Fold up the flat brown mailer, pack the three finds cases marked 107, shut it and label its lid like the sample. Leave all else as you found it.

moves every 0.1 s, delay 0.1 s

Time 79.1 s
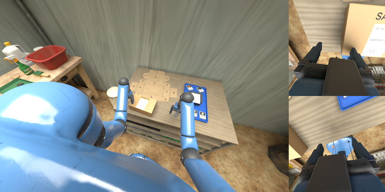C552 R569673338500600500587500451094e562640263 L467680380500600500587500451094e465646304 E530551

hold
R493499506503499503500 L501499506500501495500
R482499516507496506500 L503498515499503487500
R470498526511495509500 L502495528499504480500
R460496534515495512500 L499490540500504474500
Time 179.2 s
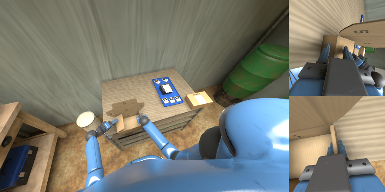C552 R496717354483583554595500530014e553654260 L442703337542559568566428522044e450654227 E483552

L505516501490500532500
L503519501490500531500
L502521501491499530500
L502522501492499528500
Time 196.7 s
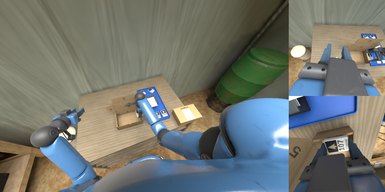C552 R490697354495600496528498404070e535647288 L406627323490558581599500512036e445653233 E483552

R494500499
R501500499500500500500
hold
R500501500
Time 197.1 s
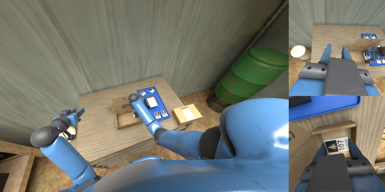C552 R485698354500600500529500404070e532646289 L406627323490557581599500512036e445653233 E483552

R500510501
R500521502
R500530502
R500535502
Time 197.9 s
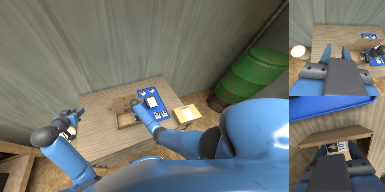C552 R486716354500600500529500404070e531645290 L406627323490558581599500512036e445653233 E483552

R500504499
hold
hold
R500500500500500500510
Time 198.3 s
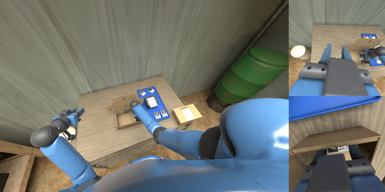C552 R485720354500600500530500405070e530645290 L406627323490558581599500512036e445653233 E483552

hold
hold
hold
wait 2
R500498500
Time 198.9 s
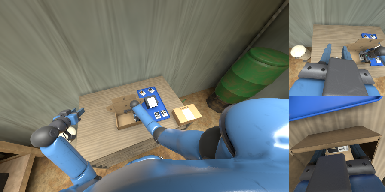C552 R485720354500600500530500405080e530645290 L406627323490558581599500512036e445653233 E483552

R500488500
R500477500
R500466500
R500460500
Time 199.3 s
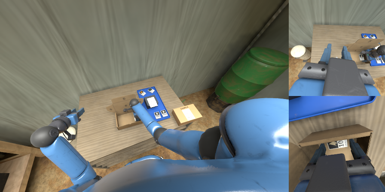C552 R485713354500600500530500405080e531645289 L406627323490558581599500512036e445653233 E483552

R500464500
R501472500
R500485500
R500495500
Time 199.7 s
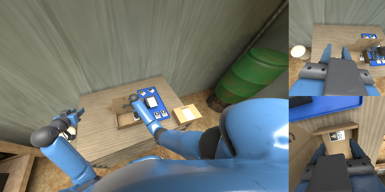C552 R485698355500600501530501405080e531645289 L406627323490557581599500512036e445653233 E483552

hold
R500500500
hold
hold
R512494500499508503487
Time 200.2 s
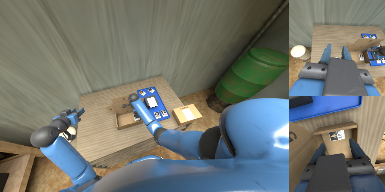C552 R485698354500600500530500405080e531645289 L406627323490558581599500512036e445653233 E483552

R526486501499517507500
R535477503500523511500
R538469506502527514500
R534463513504528515500
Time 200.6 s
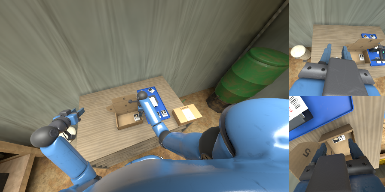C552 R497690355487599502502502400067e538648285 L406627323490558581599500512036e445653233 E483552

R526460522506527515500
R515460533508524514500
R507462542508520513500
R502466548508515511500
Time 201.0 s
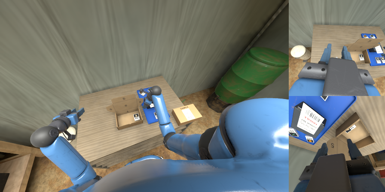C552 R507673367469593520463508408067e545650284 L406627323490557581599500512036e445653233 E483552

R499471551507512509500
R497476553505510508500
R495479554504509506500
R495482555502508504500
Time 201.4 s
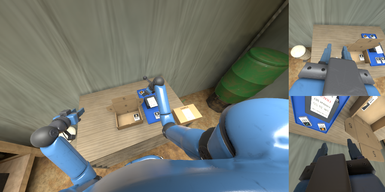C552 R506661390461586535445509417067e544645297 L406627323490558581599500512036e445653233 E483552

R495485555500507503500
R496488555498507503500
R497490552496506502500
R500492542495505500500
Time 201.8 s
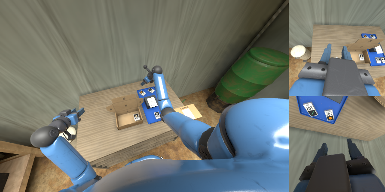C552 R504654415461584537436504423067e542632316 L406627323490558581599500512036e445653233 E483552

R502495530495504500500
R501498515497502500500
R500499504
hold
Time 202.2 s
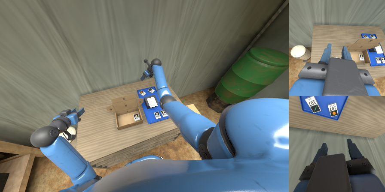C552 R505653426463586534432499426067e540618329 L406627323490558581599500512036e445653233 E483552

hold
hold
R500500500
hold
R500500501
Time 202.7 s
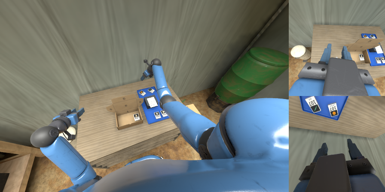C552 R505653426463586534432500426067e540618329 L406627323490558581599500512036e445653233 E483552

hold
hold
hold
R500501499 L500501500
R500505500e499505500 L500505500e500505500
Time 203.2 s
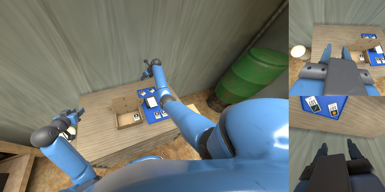C552 R504653426463586534432500426067e540618329 L406627323490558581599500512036e445653233 E483552

R500510500e499511501 L500510500e499511501
R500515500e499516500 L500516500e499517501
R500520500e500519500 L500520500e500520499
R500525500e500521499 L500524500e503521497
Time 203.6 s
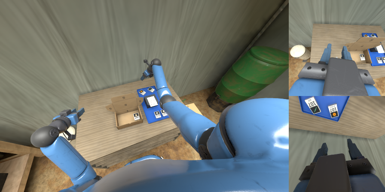C552 R504653426463586534433500426067e540618329 L406628323490558581599500512036e445653233 E483552

R500525500e500521499 L500525500e503520496
R500522500e500520500 L500522499e502520498
R500517500e500519500 L500518499e499520501
R500517499e500520500 L500518500e499520501
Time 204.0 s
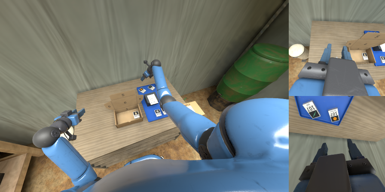C552 R504655426463586534433500426067e540620329 L406629323490558581599500512036e446654232 E483552

R500519500e500520500 L500519500e500520500
R500519500e500519500 L500519500e500520500
R500519500e500519500 L500519500e500520500
R500518500e500519500 L500518499e499520501
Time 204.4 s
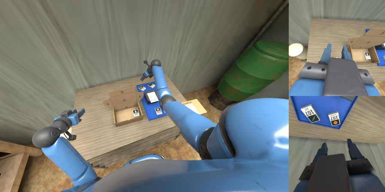C552 R504654426463586534433500426067e540619329 L406629323490557581599500512036e446653232 E483552

R500519500e500520500 L500519499e500520500
R500519500e500520500 L500520500e500520500
R500520499e500520500 L500520500e500520500
R500520499e500520500 L500520500e500520500
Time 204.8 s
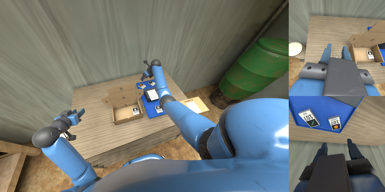C552 R504654426463586534433500426067e540618329 L406629323490557581599500512036e446653232 E483552

R500520500e500520500 L500520500e500520500
R500520500e500520500 L501520500e500520500
R500519500e500519500 L501519499e500520500
R500518500e500519501 L500517499e499520501
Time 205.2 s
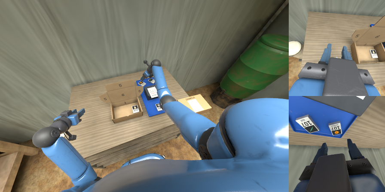C552 R504655426463586534433500426067e540619329 L406629323490558581599500512036e446653232 E483552

R500514500e500518501 L500514500e497519504
R500509500e500514501 L500510500e496515505
Le498507503
hold
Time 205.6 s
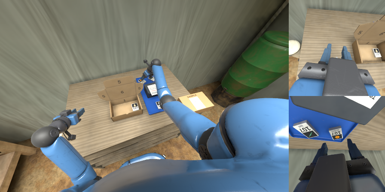C552 R504653426463586534433500426067e540618329 L406628323490558581599500512036e445653233 E483552

hold
hold
hold
R496510503
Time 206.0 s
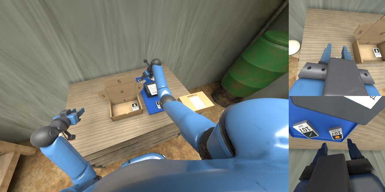C552 R504652426463586534433500426067e540618329 L406627323490558581599500512036e445653233 E483552

R492520507500498500500
R490525509500497499500
R489527510500497500500
R491523508
